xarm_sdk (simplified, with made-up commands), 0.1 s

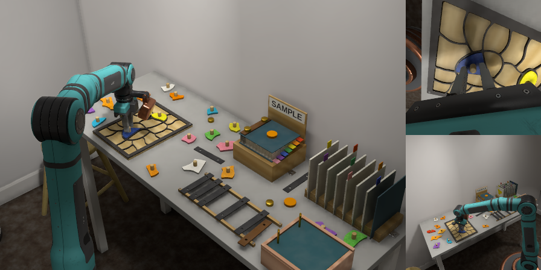R 579 392 39, 0 0 -100, 87 50 0, 27. Base. Camera -379 -1063 1212, 55 60 -58, 72 -70 -4
arm.set_servo_cartesian([578.8, 391.9, 39.0, -179.9, 0.1, 119.9])
arm.set_gripper_position(206)
base.move(0.0, 0.0, 0.0)

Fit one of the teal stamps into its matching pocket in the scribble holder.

arm.set_servo_cartesian([570.9, 427.9, 65.6, -179.8, 0.1, 123.8])
